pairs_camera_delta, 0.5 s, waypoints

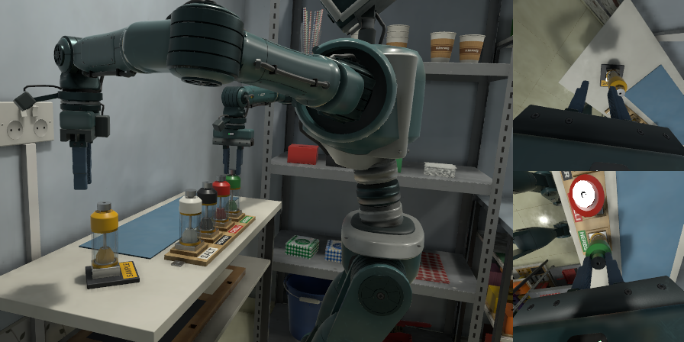R -70 -3 1202, -4 98 17, -97 -8 21, 25. L -303 15 723, -5 98 18, -24 -19 95, 36. Base. Camera 369, 5 -98 -18

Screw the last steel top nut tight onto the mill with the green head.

R: position x=+0 y=+0 z=+0 rotation rx=+0.3 ry=+0.1 rz=-0.3 grip=+15 | L: position x=+0 y=+0 z=+0 | base forward=+0 left=+0 turn_left=+0.0
